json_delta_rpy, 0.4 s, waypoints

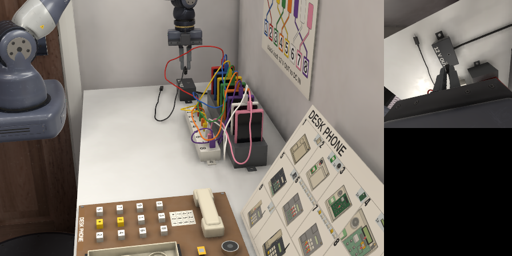R 569 207 916, -1 -11 -99, 100 -10 0, 10. Base. Camera 312 -1496 1535, 14 88 -44, 99 -17 -1

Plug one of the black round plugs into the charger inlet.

{"arm": {"position": {"x": 5.4, "y": -58.6, "z": -9.9}, "rotation": {"roll": -20.4, "pitch": 2.1, "yaw": 4.4}, "grip": 0.00}}
